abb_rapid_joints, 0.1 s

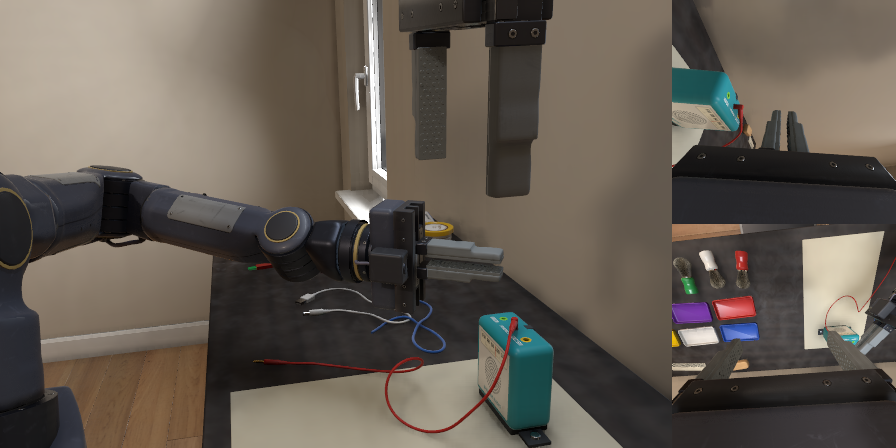R joints -33 33 7 72 -19 89 42, 445 8 316, 0 0 -100, 0 100 0, 110. L joints 78 79 76 117 -52 -7 -140, 552 202 167, 82 -57 0, 0 0 100, 8. Torso joints 495. Camera 310 -333 379, 16 95 -28, 98 -18 -5
T_ROB_R: MoveAbsJ [-33.3,32.9,7.1,72.0,-19.1,88.7,42.4], vmax, fine, tool0;
T_ROB_R: g_MoveTo 110.0;
T_ROB_L: MoveAbsJ [78.0,79.4,76.0,117.0,-52.0,-7.3,-140.5], vmax, fine, tool0;
T_ROB_L: g_MoveTo 7.7;
Set_torso [495.0];

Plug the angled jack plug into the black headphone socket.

T_ROB_R: MoveAbsJ [-33.3,33.0,7.1,72.0,-19.2,88.6,42.4], vmax, fine, tool0;
T_ROB_L: MoveAbsJ [82.2,74.9,79.7,120.9,-50.4,-6.0,-138.0], vmax, fine, tool0;
T_ROB_L: g_MoveTo 40.0;
